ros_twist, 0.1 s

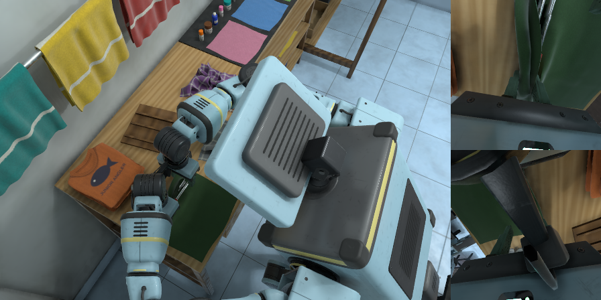R 522 50 867, 0 0 -100, 100 -9 0, 56. L 536 161 817, 0 0 -100, -100 10 0, 26. Base. Camera 217 372 1811, 21 -43 -88, -91 -41 -2

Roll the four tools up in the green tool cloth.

right_twist: {linear: {x: 0.000, y: 0.000, z: 0.000}, angular: {x: 0.00, y: 0.00, z: 0.00}}
right_gripper: {position: 0.056}
left_twist: {linear: {x: 0.000, y: 0.000, z: 0.000}, angular: {x: 0.00, y: 0.00, z: 0.00}}
left_gripper: {position: 0.022}
cmd_vel: {linear: {x: 0.000, y: 0.000}, angular: {z: 0.00}}
